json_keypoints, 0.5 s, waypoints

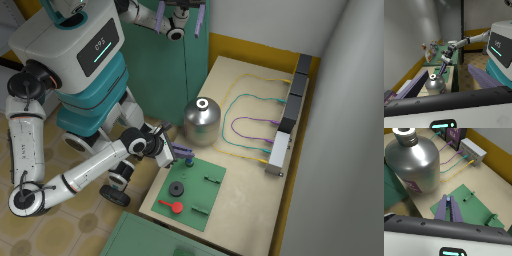R 502 -122 70, 45 45 -77, 70 -71 0, 10. L 346 165 346, 19 -93 -31, -98 -20 0, 128. Base. Camera 709 -528 927, -23 50 -83, 92 38 -3
{"right": {"points": [448.1, -175.8, 162.8, 491.5, -111.4, 70.1, 512.9, -133.0, 70.1]}, "left": {"points": [323.5, 276.4, 382.9, 273.9, 149.6, 346.3, 418.9, 179.5, 345.8]}, "base": [0.0, 0.0, 0.000]}

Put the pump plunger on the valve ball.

{"right": {"points": [446.3, -149.7, 343.2, 482.0, -82.1, 250.2, 498.2, -93.7, 250.1]}}
